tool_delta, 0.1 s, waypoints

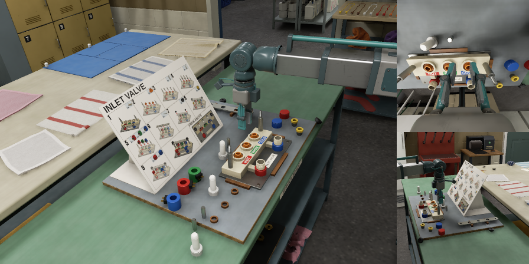R 100 595 958, 0 100 0, 53 0 85, 30. Camera 709, -5 54 84, 100 9 0

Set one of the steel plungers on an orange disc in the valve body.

R538477494500499500500
